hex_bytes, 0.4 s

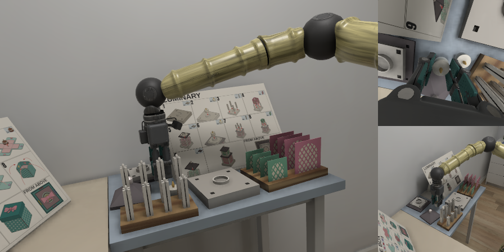R -111 276 734, 0 100 0, 30 0 -96, 35. Camera 335, -2 20 98, 99 10 0

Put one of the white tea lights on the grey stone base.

B3BA116DD800800800B94
